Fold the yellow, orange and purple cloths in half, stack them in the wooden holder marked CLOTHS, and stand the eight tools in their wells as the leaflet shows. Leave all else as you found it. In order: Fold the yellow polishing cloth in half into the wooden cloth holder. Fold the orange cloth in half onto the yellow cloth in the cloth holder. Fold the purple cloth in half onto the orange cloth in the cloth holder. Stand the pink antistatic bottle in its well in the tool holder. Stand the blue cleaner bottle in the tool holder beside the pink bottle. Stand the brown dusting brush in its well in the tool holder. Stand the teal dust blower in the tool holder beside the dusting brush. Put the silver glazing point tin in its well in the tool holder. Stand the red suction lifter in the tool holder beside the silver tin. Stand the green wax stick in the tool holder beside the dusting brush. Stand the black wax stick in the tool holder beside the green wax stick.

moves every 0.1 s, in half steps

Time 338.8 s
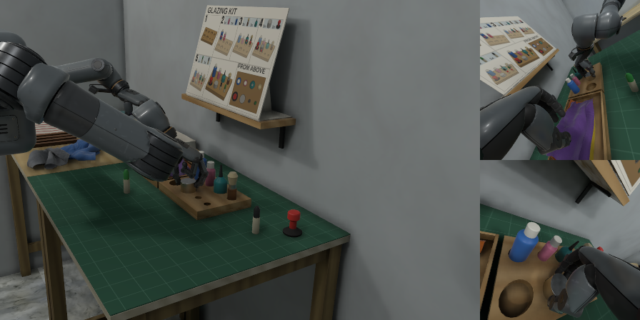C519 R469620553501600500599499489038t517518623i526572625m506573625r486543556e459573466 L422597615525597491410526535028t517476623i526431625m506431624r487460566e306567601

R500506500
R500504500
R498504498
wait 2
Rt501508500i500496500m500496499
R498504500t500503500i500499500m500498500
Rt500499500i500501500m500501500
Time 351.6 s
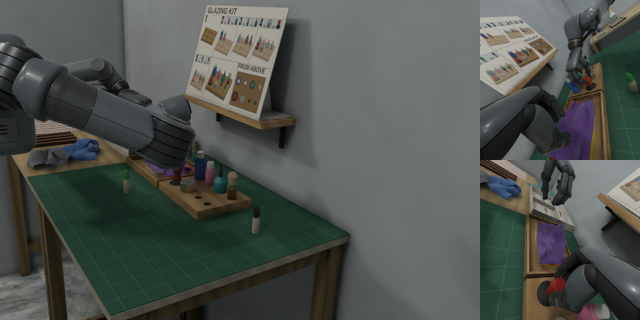C519 R458614567500600500507500600024t517524624i525564625m506565624r487542557e467562454 L422597615525597491410526535028t517476623i526431625m506431624r487460566e306567601

R500512500
R500512500
R500512500
R500510500
R500508498
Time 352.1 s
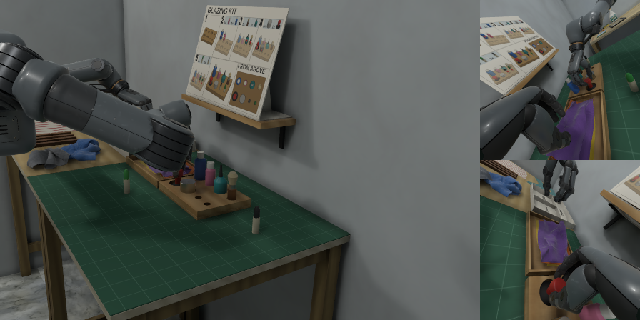C519 R458617567500600500507500600024t517524624i525564625m506565624r487542557e466563454 L422597615525597491410526535028t517476623i526431625m506431624r487460566e306567601

R500506498
hold
R500504500
hold
hold
R498504498t501508498i500495499m500497499r500501500
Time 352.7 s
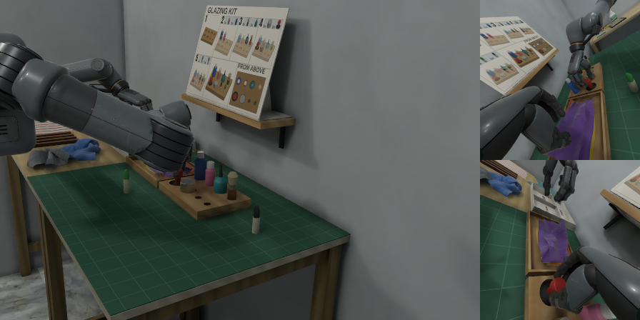C519 R458617568500600500507500600024t516524624i525564625m506565624r487542557e466563454 L422597615525597491410526535028t517476623i526431625m506431624r487460566e306567601

R498504496t500503500i500498500m500499500
Rt500499500i500501500m500501500r500499500
R500504496t500498500i500501500m500501500r500499500
R500504496t500498500i500502500m500502500
R500502496t500497500i500502500m500502500
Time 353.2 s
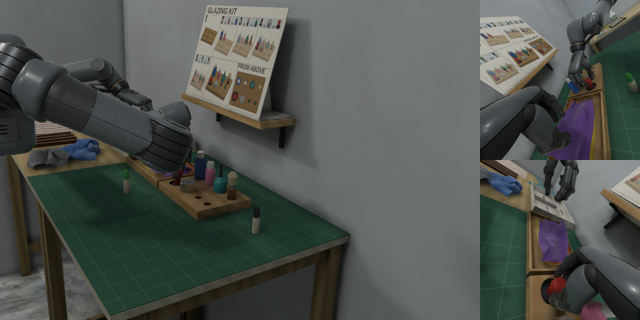C519 R458617567500600500507500600028t516522624i525566625m506568625r487542557e466564453 L422597615525597491410526535028t517476623i526431625m506431624r487460566e306567601

R500494498t500495500i501507500m500506500r500500502
R500486498t500492500i501514499m500511500r500499505
R498474498t501495500i501511499m500509500r500499507
R496464498i501506500m500505500r500499506
R486456496i500501500r500500505
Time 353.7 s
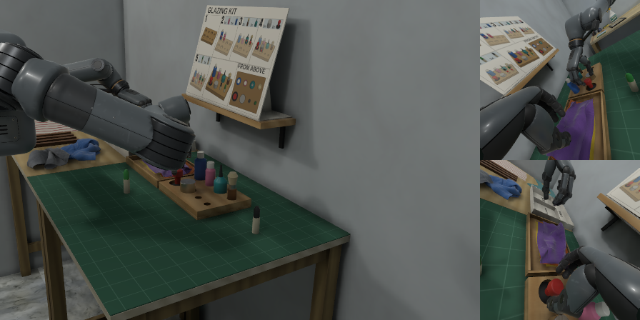C519 R458612566500600500507500600046t517516624i526579624m506578625r487540563e467561452 L422597615525597491410526535028t517476623i526431625m506431624r487460566e306567601

R475454493498502500500
R465466492500504500500r500500502
R459484491500504500500
R455498491500504500500
R451500492
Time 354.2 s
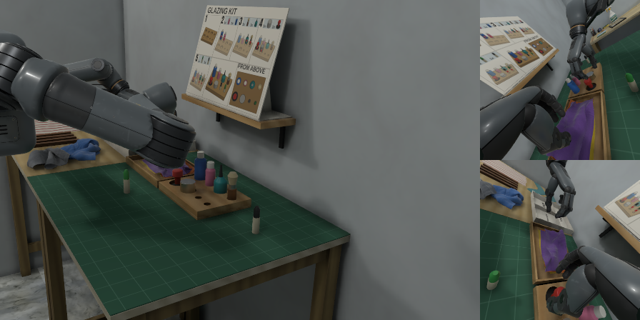C519 R448605564500600500510500599046t517515624i526578625m506578625r487540566e467561452 L422597615525597491410526535028t517476623i526431625m506431624r487460566e306567601

R445500492500502500500
R440500493498504500500e495510511
R440500493
R443500492500502500500
R447502490500504502500
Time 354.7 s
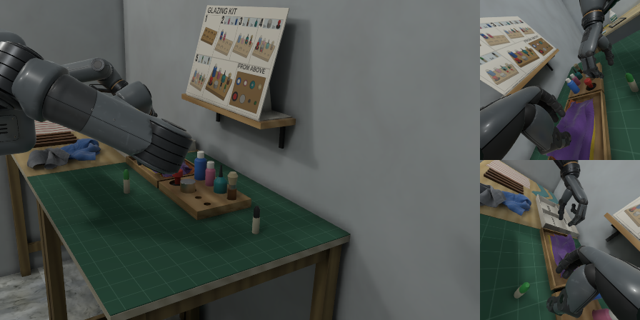C519 R433606562500600500513500599046t517515624i526578625m506578625r487540566e465565454 L422597615525597491410526535028t517476623i526431625m506431624r487460566e306567601

R451504491
R457512491500502500500
R465518490
R477516493500502500500
R487512494
